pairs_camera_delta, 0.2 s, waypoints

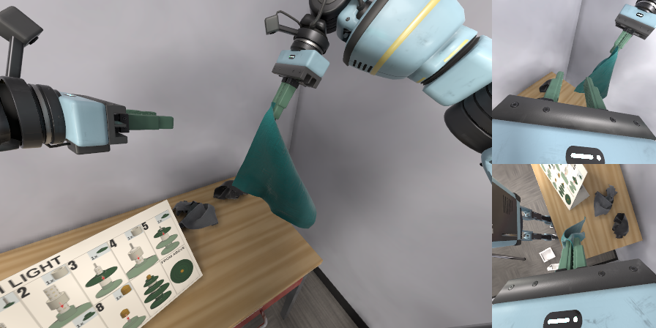R 67 -118 376, -42 82 38, -35 -53 77, 2. L -158 -78 291, 51 -19 84, 84 30 -44, 40. Base. Head -6 34. Camera 1453, 0 -82 -57

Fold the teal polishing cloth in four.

R: position x=+10 y=-21 z=-7 rotation rx=-0.2 ry=-1.2 rz=+0.0 grip=-2 | L: position x=-11 y=+4 z=+11 rotation rx=+0.5 ry=+0.6 rz=+0.1 | base forward=+0 left=+0 turn_left=+0.0
